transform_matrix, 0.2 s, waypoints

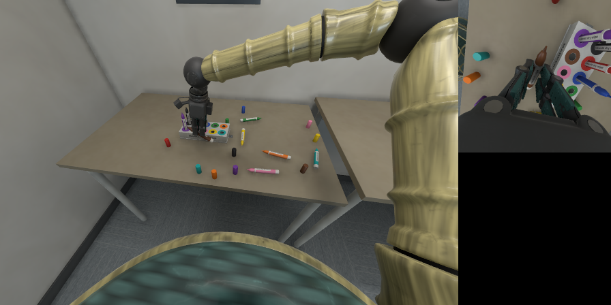R 620 209 118, 4 13 -99, 100 7 5, 17. Base. Camera 129 11 518, 68 10 -72, 14 -99 0
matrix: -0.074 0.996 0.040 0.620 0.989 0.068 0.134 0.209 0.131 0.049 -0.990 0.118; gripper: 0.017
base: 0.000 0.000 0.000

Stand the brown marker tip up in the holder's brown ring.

matrix: -0.047 0.999 0.022 0.644 0.885 0.031 0.464 0.221 0.463 0.041 -0.886 0.139; gripper: 0.000
